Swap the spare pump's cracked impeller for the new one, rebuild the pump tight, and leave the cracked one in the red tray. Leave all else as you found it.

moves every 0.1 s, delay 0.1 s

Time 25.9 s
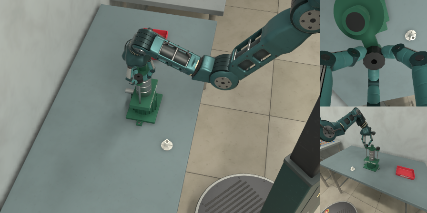C552 R476772498501600500564499423026t500480651i519511652m481511652e548732467

R501498500500465501500t500499500i500500501m500500501
R501499500500479501500t500499500i501501500m499500500
Rt500498500i501501500m499501500
R500499500500498500500t500498499i501501499m499501499
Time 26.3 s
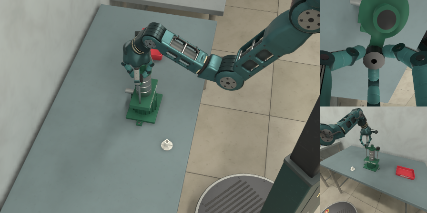C552 R476771498500600500587500450030t500477652i521512653m479512653e551733468

R500500500t500497499i503502499m497502499
Rt500494500i505503500m495503500
Rt500494501i505503500
hold
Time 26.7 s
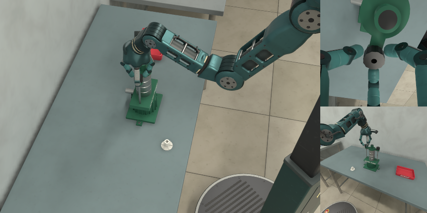C552 R476771498500600500587500451038t500473651i524514652m476514652e551733468

R501500500500504500500t500496501i503502500m497502500
R500500500500514500500
R500500500500527500500m498501500
R500500500500541500500
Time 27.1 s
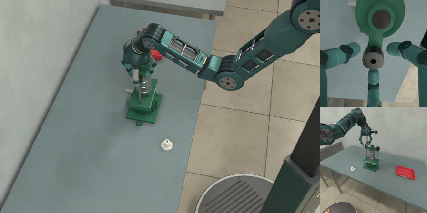C552 R476771498500600500574500433047t500468653i527516652m473516652e549733467

R500500499500550499500
R499500499500554500500
R499500499500556500500
R499500499500556500500
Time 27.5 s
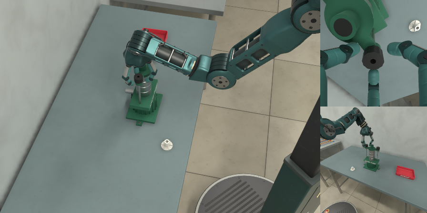C552 R476772498500600499505499400047t500468653i528516652m472516652e540727466

R499499500500552500500t500504500i497498500m503498500
R500500502500541499500t500509500i492495500m508496500
R500500502500525499500t500512500i490494500m510494500
R500500501500500500500t500508500i490495500m510494500
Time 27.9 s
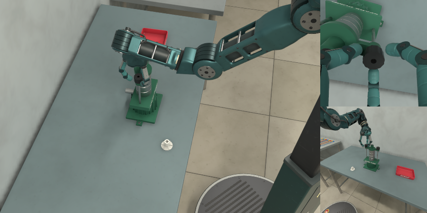C552 R476772498500600500447500415033t500476653i522513653m478513652e531719468

R500500500500477500500t500506498i492495497m508496497
R500500499500459500500t500516491i478488487m520489488
R500500500500449500500t500526485i468482477m530483478
R501499500500445500500t500527484i467481475m532482476
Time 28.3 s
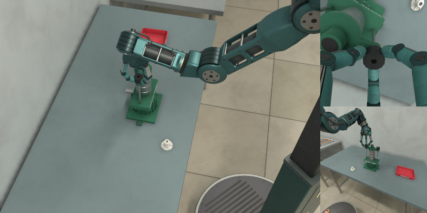C552 R476772498501600500497500400025t500479652i519511652m482510651e538726466

R501499500500445501500t500530482i464479471m535480472
R501498500500445501500i464479471
R501498500500448501500t500520489i474485483m525486484
R501498501500458501500t500505498i493496497m506496497
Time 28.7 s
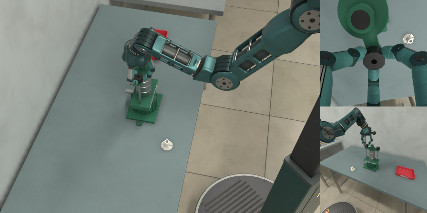C552 R476772498501600500570499429025t500480651i518511651m482510651e549732467

R501498501500475501500t500499500i501500500m499500500
R501498501500499501500t500498500i501501500
R501499500499522500500t500498500i502501500m499501500
R500500500499540500500t500498500i502501500m499501500
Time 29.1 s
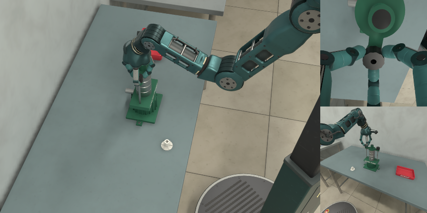C552 R476771498500600500575500434030t500477652i520511652m479512652e549733467

R500500500500551500500t500493500i506504500m495503500
R499500499500555500500t500491500i507504500m492504500
R499500499500556500500t500493500
R499500499500556499500m496502500
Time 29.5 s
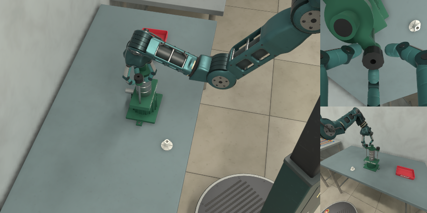C552 R476772498500600499505499400045t500468652i526515652m473515652e540727466

R499499500500552499500t500504501i497498501m504498501
R500500502501541500500t500509501i491495501m509495501
R501500502500525500500t500511500i490494500m510494500
R501500501500500500500t500502499i497498499m503498499
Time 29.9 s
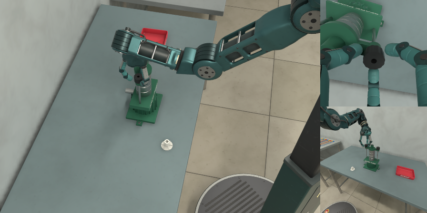C552 R476772498500600500447500415032t500476653i521512653m479512653e531719468

R500499500500477500500t500511496i486492493m514492493
R500499500500459500500t500520490i474485483m526485484
R500500500500449500500t500524488i469482480m530483480
R500499500500445500500t500523487i469482478m530483479
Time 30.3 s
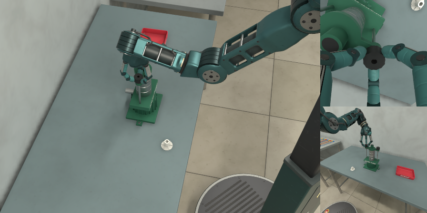C552 R476772498500600500487500401026t500479651i519511652m482511651e536724467

R501499500500445500500t500526485i466481475m533481476
R501499500500445500500t500529483i464479471m536479472
R501499500500448501500t500520490i474485484m526485484
R501499501500459501500t500505498i493496497m507496497
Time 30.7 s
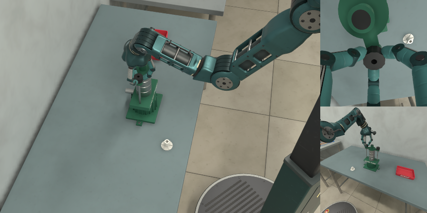C552 R476772498501600500571500429025t500480651i519511651m482510651e549732467

R501498501500475501500t500499500i501500500m499500500
R501499501500499500500t500498500i501501500m499501500
R501500501500522499500t500498500i501501500m499501500
R500500500499541499500t500498500i502501500m499501500
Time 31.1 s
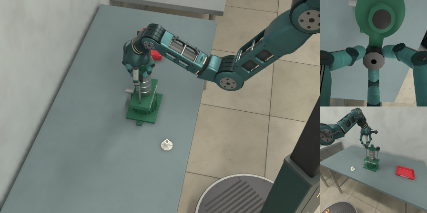C552 R476771498500600500575500434030t500477651i520512652m479512652e549733467

R500500499499551500500t500493500i506504500m495503499
R499500499500555500500t500492500i507504500m493504499
R499500499501556500500t500494501m494504500
R499500499501555500500t500497501
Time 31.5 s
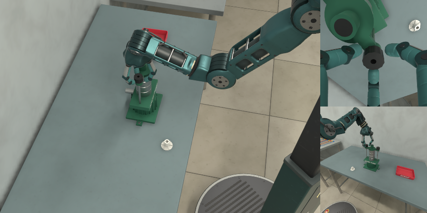C552 R476771498500600500505500400044t500470652i526515652m473515651e540727466

R500500500500551500500t500503501i497498501m502499501
R500499501500541499500t500509500i491495500m508495500
R500499502500525499500t500512500i490494500m510494500
R500500501500501500500t500505500i495497500m510494500
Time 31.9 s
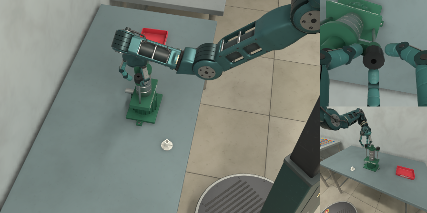C552 R476771498500600500448500415032t500477652i521512653m478513652e531719468

R500500500499478500500t500505500i500500499m504498500
R500500499499459500500t500508497i488493495m509495496
R501501500500448500500t500521489i473484484m523487485
R501501500500445501500t500531481i462478471m535480472
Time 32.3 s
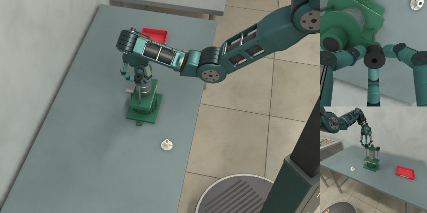C552 R476771498501600499497499400027t500479652i519511652m481511652e538726467

R501500500500444501500
R501499499500444501500m535480472
R501499500501448501500t500520489i474485484m525486484
R501499500501458501500t500505498i493496497m506496497
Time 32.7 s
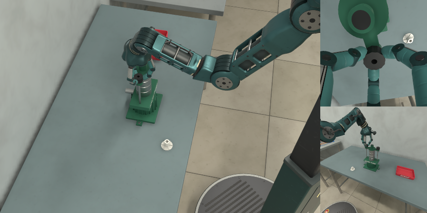C552 R476771498501600500570499429025t500480652i519511652m482511652e549732467

R501499500500474501500t500499500i501500500m499500500
R501499500500499500500t500499500i501501500m499501500
R501500500500522500500t500499500i502501500m499501500
R501500500499540500500t500498500i502501500m499501500
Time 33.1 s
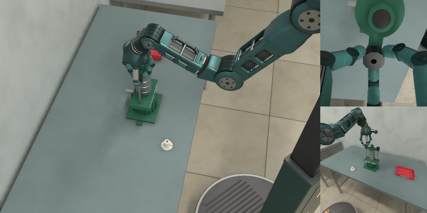C552 R476771498501600501579500438030t500478652i520512652m479512652e550733468

R500500500499551500500t500493500i506503500m495503500
R499500499500555500500t500490499i507504500m492505500
R499500499501555500500t500491500m494504500
R499500500501555500500t500496500
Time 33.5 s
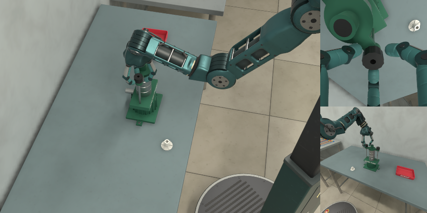C552 R476771498500600499505499400046t500468652i526515652m473516652e540727466

R499499500500552500500t500505500i496498500m504497500
R500500501500541499500t500511500i491495500m510494500
R500500502500525500500t500511500i490494500m510494500
R500499501500501500500t500503500i498499499m502499499
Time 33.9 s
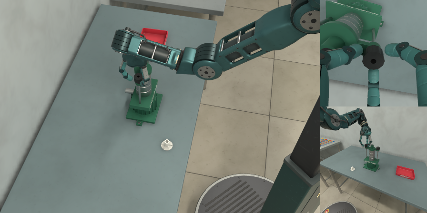C552 R476771498500600500450500413035t500475652i522513652m478513653e532720468

R500499500500477500500t500509496i487493494m513493494
R500500500500459500500t500518490i475485484m525486484
R501500500500449500500t500526485i466481476m533481476
R501499500500445500500t500524487i469482478m530482479
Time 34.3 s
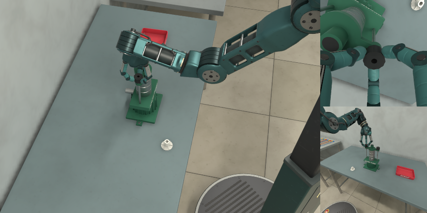C552 R476771498500600500497500400025t500480651i519511651m482510651e538726466

R501499500500445500500t500526485i466480475m533481475
R501499500500445501500t500528483i464479472m535480472
R501499501500448501500t500519490i475485484m525486484
R501499501500458501500t500505498i494496497m506496497
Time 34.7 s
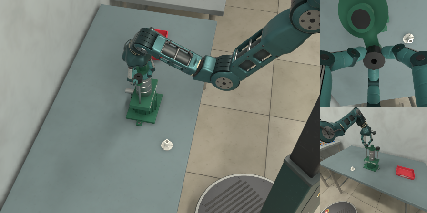C552 R476771498501600500564500423024t500480650i518511651m482510651e547731467

R501499501500471501500t500499500i501500500m499500500
R501499501500486501500t500498500i501501500
Rt500498500i501501500m499501500
R500500501499500500500t500498500i502501500m499501500
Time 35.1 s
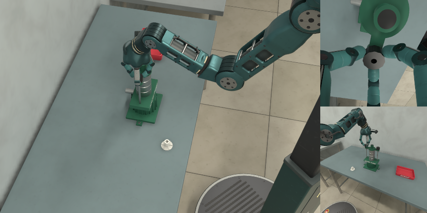C552 R476771498500600501587501450030t500477651i520512651m480512651e551733468

Rt500494500i506503500m494503500
Rt500493501i506504501m493504501
R500500500500500500500t500494501m493504501
Rt500496501i503502501m496502501
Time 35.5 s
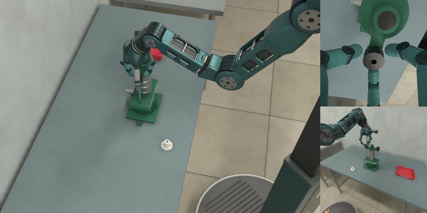C552 R476771498500600500587500450042t500471651i525515652m475515652e551733469

R500500499500508500500
R501500499500520500500
R500500500500534500500
R500500499500546499500
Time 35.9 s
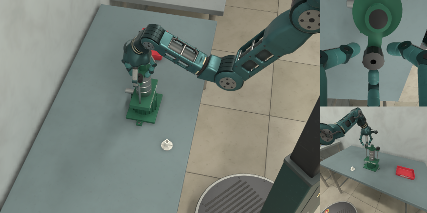C552 R476771498500600500575500433047t500469652i527516653m472516653e550733468

R500500499500553499500
R499499499500555500500
R498500500500556500500
R499500500500555500500i499499500m501499500
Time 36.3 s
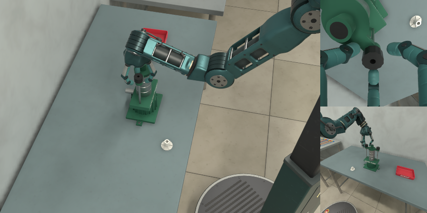C552 R476771498500600499505499400047t500469652i527516653m472516653e541728466

R500499501501547500500t500506500i494497500m506497500
R501500502501535500500t500511500i489494500m511494500
R500500501500513500500t500511500i490494500m511494500
R500500500499488500500t500504499i493496498m507496498
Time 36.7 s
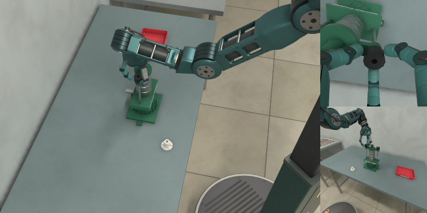C552 R476771498500600500448500415029t500478652i520512653m480512653e531719468

R500500500499467500500t500512494i481489489m518490490
R500500500500453500500t500520488i471484480m527484481
R500499500501446500500t500522487i470483478m529483479
R500498500500445500500t500525486i467481475m532482476
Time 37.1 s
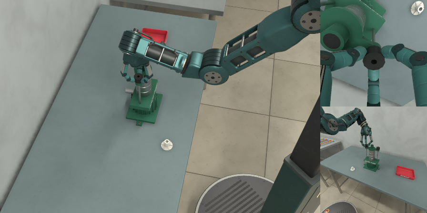C552 R476772498501600499497499400025t500480651i518511652m482510651e537725467

R501498500500445501500t500527484i464479471m535480472
R501498500500445501500t500525485i467481474m532481475
R501498500501453501500t500512494i483490491m516491491
R501498501500465501500t500499500i500500501m500500501
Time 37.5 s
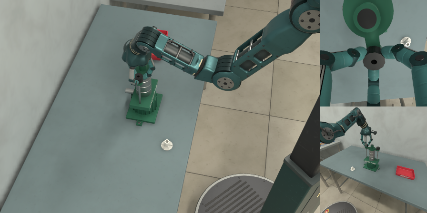C552 R476772498500600500576500435025t500480650i518510652m482510651e549733467

R501498501500487500500t500499500i501501500m499500500
R501499500500511500500t500498500i501501500m499501500
R501500500500533500500t500498500i502501499m499500499
R500500500500547500500t500497499i503502499m498501499
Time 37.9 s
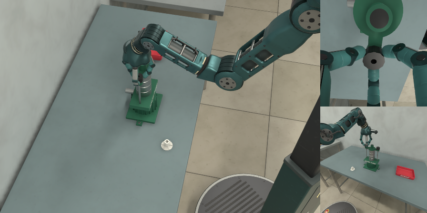C552 R476771498500600500575500434030t500477651i520512652m479512652e550733468

R500500499500554499500t500491501i507504500m493504500
R500500499500555500500m492505500
R499500499500555500500t500494502i505503501m494503501
R499500500500555500500t500499501i500500501m500500501
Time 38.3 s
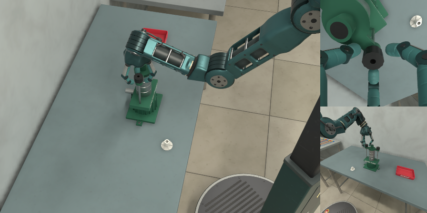C552 R476771498500600500506500400045t500469652i526515652m473516652e542728466

R499499501500547499500t500506500i494497500m507496500
R500500502500535499500t500512500i490494500m510494500
R500500501500513500500t500512500i490494500m511494500
R501500500500489500500t500504499i493496498m507496498
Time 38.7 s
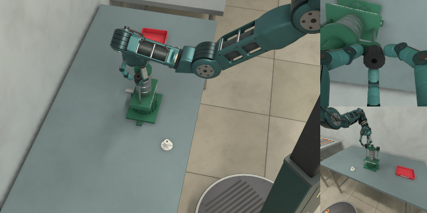C552 R476771498500600500448500415029t500478653i520512653m480512653e531719468

R500499500500467500500t500512493i480489488m518489489
R500500500500453500500t500523486i468481476m531482477
R500500500500446501500t500525485i467481474m532481475
R501499500500445501500t500528483i464479471m535480472
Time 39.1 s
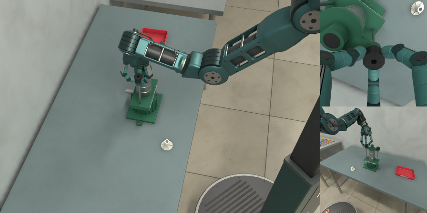C552 R476771498501600499497500400025t500479651i518511652m482510651e537725467

R501498500500445500500m535480472
R501498501500445500500t500525486i467481475m532481476
R501498501500453501500t500512494i484490491m516491491
R501498501500465501500t500499500i500500501m500500501
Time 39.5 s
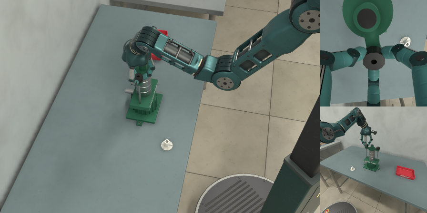C552 R476772498501600500571499429025t500480651i518510651m482510651e548732467

R501498501500487501500t500499500i501500500m499500500
R501499501500511500500t500498500i501501500m499501500
R500500500500532500500t500498500i501501499m499500499
R500500499500547500500t500497500i503502500m498501499
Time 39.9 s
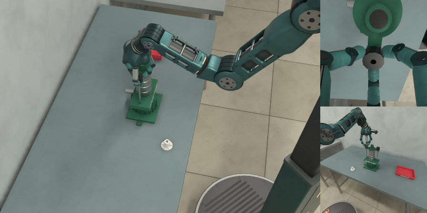C552 R476771498500600500570500428030t500477651i520511652m479512652e549732467

R500500499500554500500t500492500i507504500m493504499
R499500499500555500500t500493501m492505500
R499500500500555499500i505503500m495503500
R499500500500555499500i500500501m499501501
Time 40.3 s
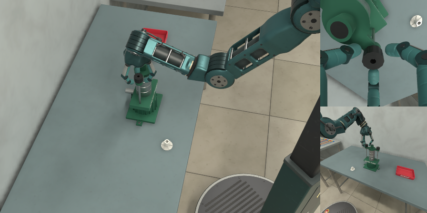C552 R476771498500600500506500400044t500470651i525515652m473516652e542728466

R499499500500547500500t500505501i494496501m506497501
R500500501500535500500t500511501i490494501m509495501
R501500501500513500500t500511500i491495500m510494500
R501499501500489500500t500505500m505497500
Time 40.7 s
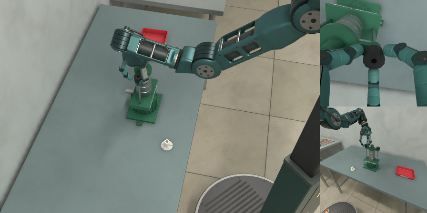C552 R476771498500600500447500415033t500476653i521512653m478513653e531719468

R500500500500467500500i499500499m505497500
R500500500500453500500t500509496i487492493m510494495
R500500500500446500500t500520491i474485485m523487487
R501500500500445500500t500528485i466480476m531482477
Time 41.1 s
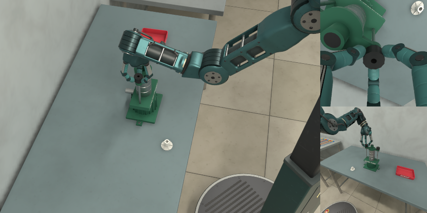C552 R476771498501600499508499400026t500479652i519511653m481511653e540727466

R501499500500445501500
R501499500500445501500t500523487i471483480m527484481
R501499501500453501500t500511495i486492493m513492493
R500499501500465501500t500499500i500500501m500500501
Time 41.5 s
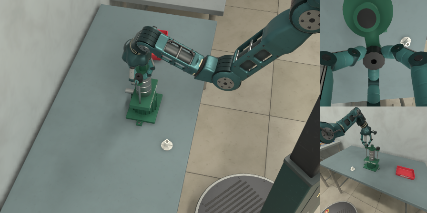C552 R476771498500600500576500435025t500479652i518511653m482511652e549733468

R500499501500487500500t500498500i501501500m499501500
R501499501500511500500t500498500i501501500m499501500
R500500500500532500500t500498500i502501499m499501499
R500501499500547500500t500497500i503502499m498501499
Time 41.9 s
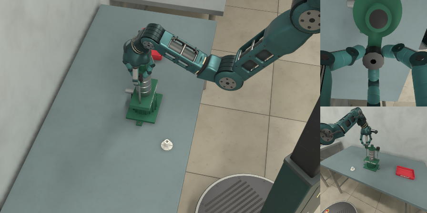C552 R476771498500600500570500428031t500476652i520512653m479512653e549732467

R500501499500554500500t500491500i508505500m492504499
R499500499500555500500i507504500m492505500
R499499500500555500500m495503500
R499499500500555500500t500502500i498499500m501500500
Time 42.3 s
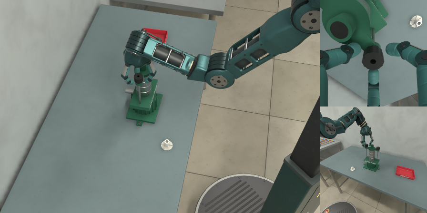C552 R476771498500600500495500400047t500468653i527516653m472516652e539726466

R499500501500547499500t500509500i492496500m507496500
R500500501500535499500t500512500i489494500m510494500
R501499501500513500500t500511500i494496500m510494500
R500499500500489500500t500505500i498499500m504497500
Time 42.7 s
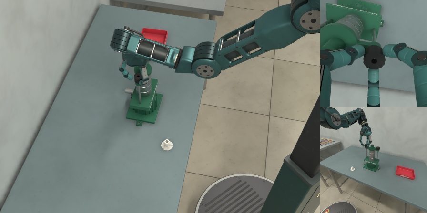C552 R476771498500600500448500415029t500478653i520512653m480512653e531719468

R500500500500467500500t500502499i496497498m502499499
R500501499499453500500t500514493i479488489m517490491
R500500500499446500500t500524487i468482479m529483481
R500500500500445501500t500528484i466480476m532481477
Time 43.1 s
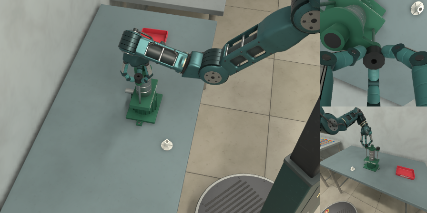C552 R476771498501600499508499400026t500480652i519511653m481511652e540727466

R501499500501445501500i467481476
R501499500500445501500t500524487i470483480m528484481
R501499500500453500500t500511495i486492493m514492493
R501499500500465501500t500499500i500500501m500500501
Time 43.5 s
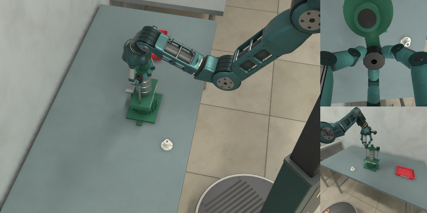C552 R476771498501600500576500435025t500480652i518511652m481511652e549733468

R501499501500479501500t500499500i501501500m499500500
R501499501500491500500t500498500i501501500m499501500
Rt500499499i502501499m499501499
R500500500t500497499i503502499m498501499
